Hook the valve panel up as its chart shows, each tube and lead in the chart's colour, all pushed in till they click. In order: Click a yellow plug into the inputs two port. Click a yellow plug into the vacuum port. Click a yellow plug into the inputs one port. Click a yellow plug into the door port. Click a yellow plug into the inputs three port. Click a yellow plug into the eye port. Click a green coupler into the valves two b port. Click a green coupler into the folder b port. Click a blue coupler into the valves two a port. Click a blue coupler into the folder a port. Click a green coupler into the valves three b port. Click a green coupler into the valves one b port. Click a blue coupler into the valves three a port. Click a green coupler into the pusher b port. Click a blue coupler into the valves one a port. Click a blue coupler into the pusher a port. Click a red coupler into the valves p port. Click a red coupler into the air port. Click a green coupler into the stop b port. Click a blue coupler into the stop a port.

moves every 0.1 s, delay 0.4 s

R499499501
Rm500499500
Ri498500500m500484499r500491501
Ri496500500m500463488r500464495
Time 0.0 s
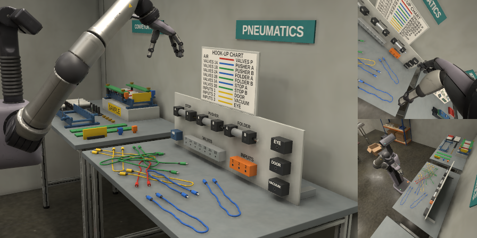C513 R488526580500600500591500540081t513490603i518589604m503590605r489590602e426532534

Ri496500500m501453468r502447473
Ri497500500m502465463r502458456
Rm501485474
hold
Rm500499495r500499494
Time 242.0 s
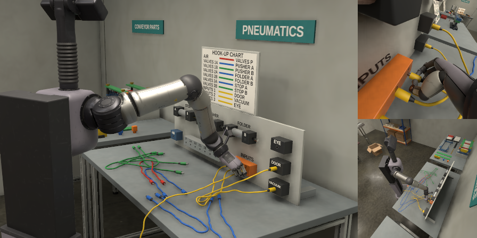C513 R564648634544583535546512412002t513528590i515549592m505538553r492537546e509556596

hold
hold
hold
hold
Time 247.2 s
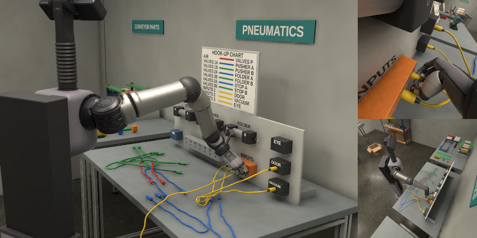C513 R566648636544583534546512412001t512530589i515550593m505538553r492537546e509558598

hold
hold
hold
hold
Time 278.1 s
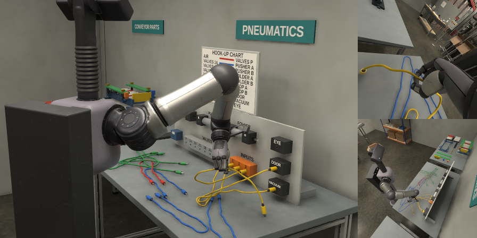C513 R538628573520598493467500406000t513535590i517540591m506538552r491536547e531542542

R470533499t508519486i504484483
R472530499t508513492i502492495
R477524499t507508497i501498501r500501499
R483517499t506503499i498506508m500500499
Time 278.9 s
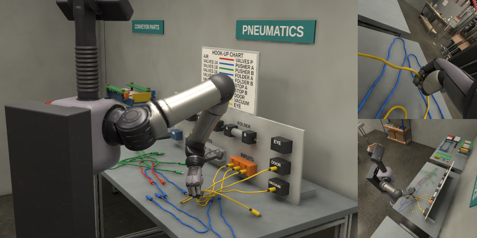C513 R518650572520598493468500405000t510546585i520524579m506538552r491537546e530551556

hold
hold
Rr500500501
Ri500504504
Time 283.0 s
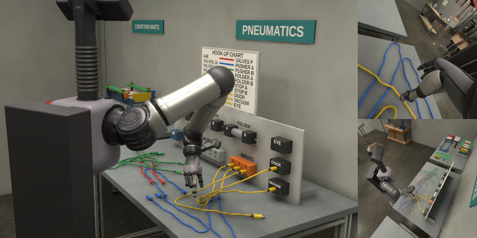C513 R519636572522597493468500405042t513501603i512574601m505536562r492534555e529542549

R563510505495506488500t501505499i501496500
R558514504495506488500t500502500i500498500
R546521503496505490500
R533527503497503492500t500501500
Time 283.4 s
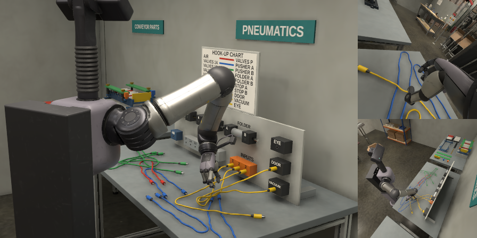C513 R538636573532594486461500408023t513514591i514562591m505536562r492534555e530545550

R518527502498502495500t500500499i500498500
R507522501t500505498i501494498m500500498r500500499
R501513500500500498500t500502500i500498500m500500499r500500499
Rt500501501i499502501m500500501r500500501
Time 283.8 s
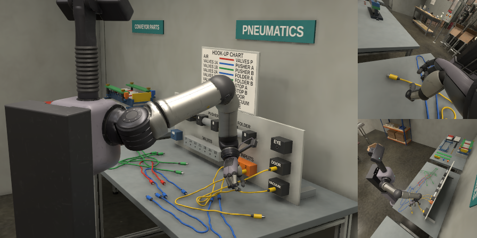C513 R558642574541588478455499411018t514517591i514559591m505536562r492534555e531554557

Ri499504501m500500501r500500501
hold
Ri500501500
hold
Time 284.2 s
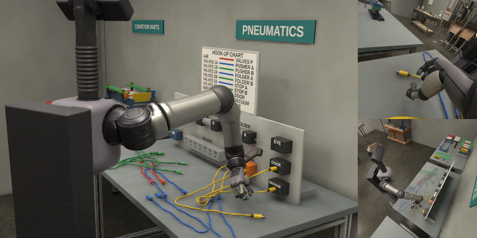C513 R561649574544587477454500411014t514520590i514557591m505536562r492534555e531559560

R500501497500497500500
R502503493500494500500
R506506486500489500500
R508509481500485500500
R510511478500483500500
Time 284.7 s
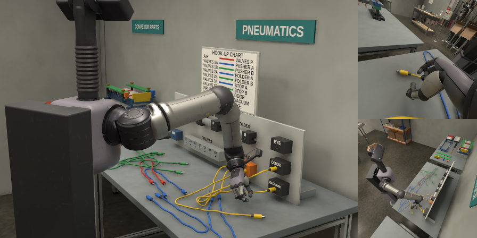C513 R561649574545586477454500411016t514520591i514559592m505536562r492534556e531559560

R509513478500483500500
R507514482500486500500
R505514487500490500500
R502514493500494500500
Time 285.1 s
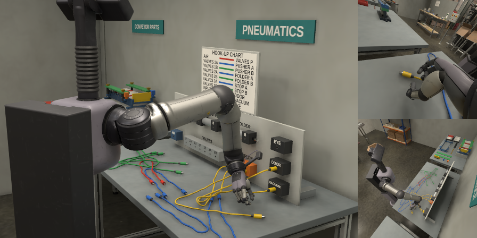C513 R564651570547587483466500406016t514520591i514559592m505536562r492534556e532558557

R500514497
R499511499
R499508500
hold
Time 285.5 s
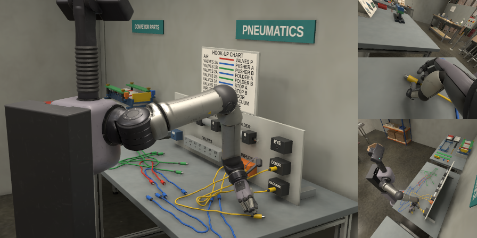C513 R567656564549587491481500402016t514520591i514559592m505536562r492534556e533559555

hold
hold
Rt501504500i501496500
Rt501505500i501495500
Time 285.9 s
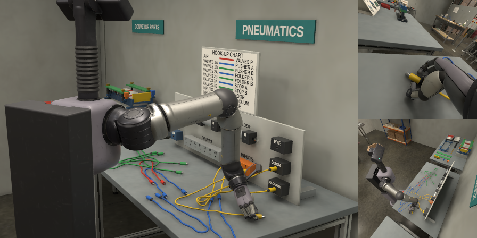C513 R567661564549587491483500402016t514520591i514559592m505536562r492534556e533561556

Ri501495500
Ri500495500
Ri500495500
Rt500501500i500495500
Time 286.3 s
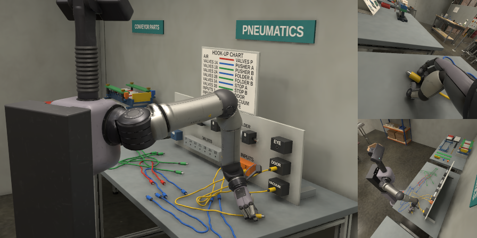C513 R567661564549587491483500402013t514522591i515557592m505536562r492534556e533561556

Rt500502500i501495500
Ri500500499
Rt501509496i502491495m500500499r500500499
Rt502518490i504483489m500500497r500500497
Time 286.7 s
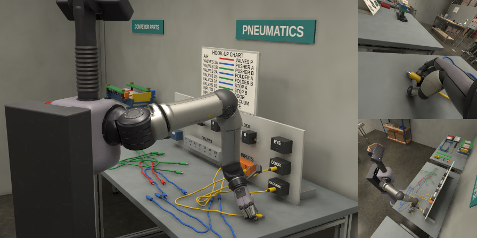C513 R567661564549587491483500402007t515525591i515552592m505536562r492534556e533561556

Rt503523484i505478483
Rt503523485i505478484m500500497
Rm500500497r500500498
Rr500500498
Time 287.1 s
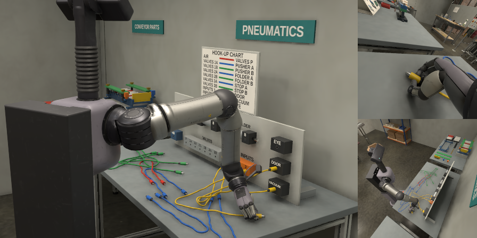C513 R567661564549587491483500402003t515527590i516549591m505536561r492534555e533561556

Rm500500497r500500498
hold
Rm500500498r500500498
hold
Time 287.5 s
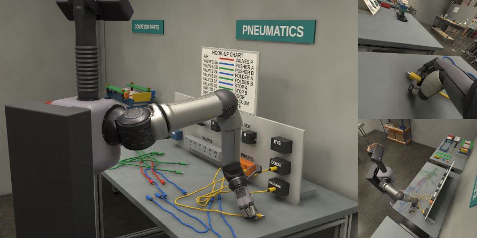C513 R567661564549587491483500402002t515528590i515549592m505536557r492534552e533561556

R499499500i505478482m500501498r500501498
R499495500
R499490500
R499481500r500501499
R499474500500499500500
R499465502500497501500
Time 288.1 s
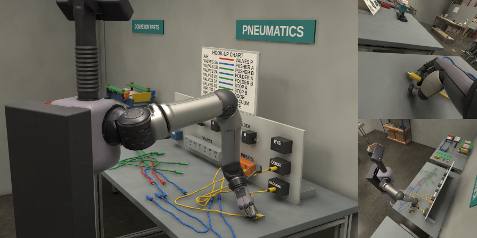C513 R567661564549587491483500402002t515528590i515549592m505537554r492534549e533561556

R499459503500494502500
R499452507500489503500
R499448511500484504500
R499446516500481505500
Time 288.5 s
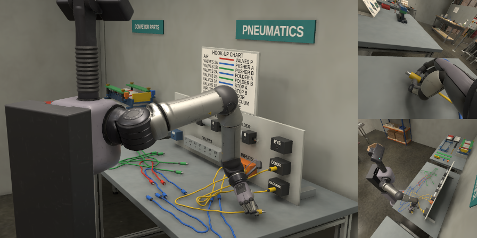C513 R567653564549587492484500401003t515528590i516549592m505537553r492536548e533555553

R498447521499479505500
R498451528499478505500
R498455534499478505500
R499458537499478506500
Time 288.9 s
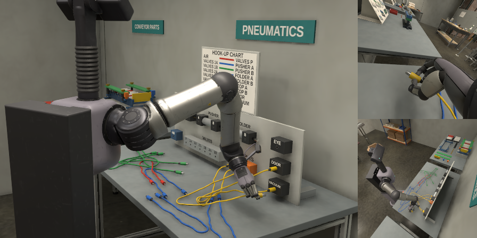C513 R567638567546589499497500400003t515528590i516549592m505537553r492536548e531543546

R501460536498479505500
R506467532498481504500
R512476528498485503500
R519488523499490503500
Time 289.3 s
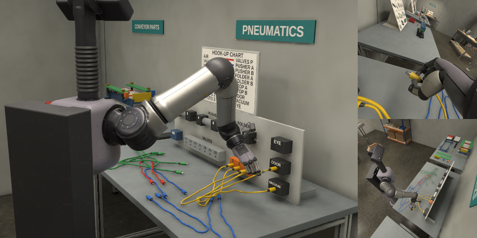C513 R566622577539591509523500403003t515528590i516549592m505537553r492536548e527534542

R522497519500494502500
R520501514
R514501509
R506500505500499499500
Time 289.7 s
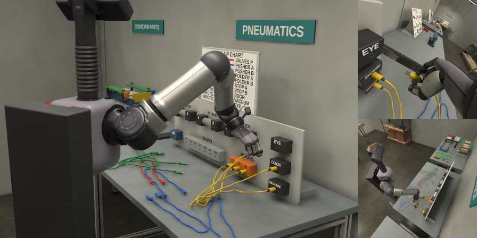C513 R569612588532594515543499410003t515528590i516549592m505537553r492536548e525532543

hold
R499499500
hold
hold
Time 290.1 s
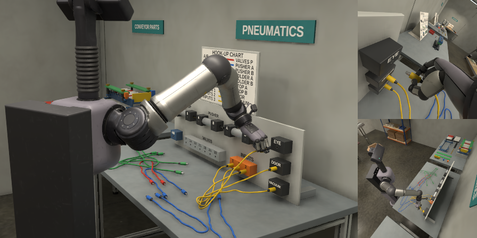C513 R575612592530594516546500411003t515528590i516549592m505537553r492536548e526535546

hold
hold
hold
R500499501
R502498501
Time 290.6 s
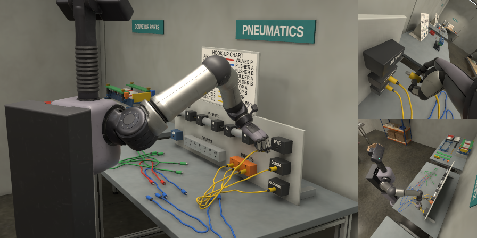C513 R576612593530594516547500411003t515528590i516549592m505537553r492536548e526535546

R503498502501500499500
R504498503
R504498503501500498500
R504498503
R504498503501499498500
R504498503
